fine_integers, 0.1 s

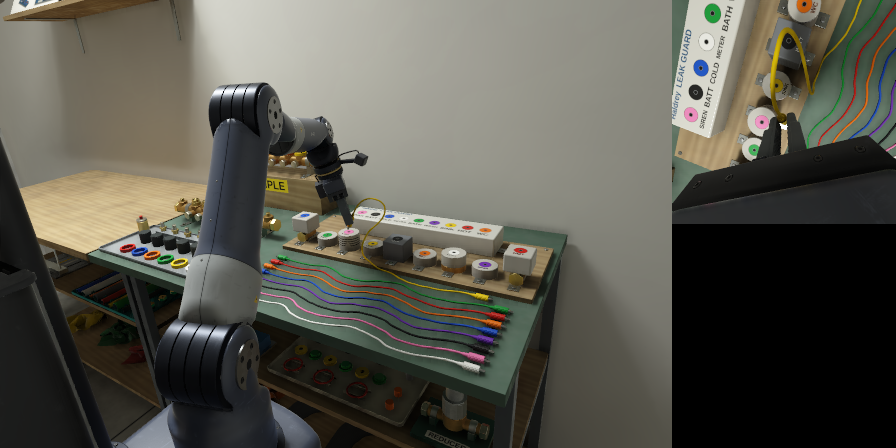R 616 118 973, 17 -22 -96, -81 -59 -1, 12. Base. Camera -235 -432 1362, 77 53 -37, 54 -84 -8
61578,11806,97292,26707,-13677,3754,1159,0,0,0

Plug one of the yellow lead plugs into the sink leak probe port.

62756,9635,96934,26705,-11380,6300,40,-3,0,0
